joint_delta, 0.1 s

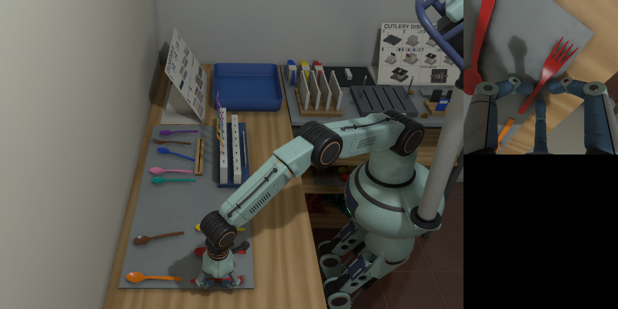R joints -34 63 51 -7 62 -54, 552 367 870, 1 -5 -100, -2 100 -6, 28, tips 0 -22 132, 19 11 133, -19 11 133. Torso joints 303. Base. Camera 530 1086 1973, -1 -76 -65, -100 0 2

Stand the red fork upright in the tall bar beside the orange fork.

R500508498500493500500i500500500m500500500 B500500500
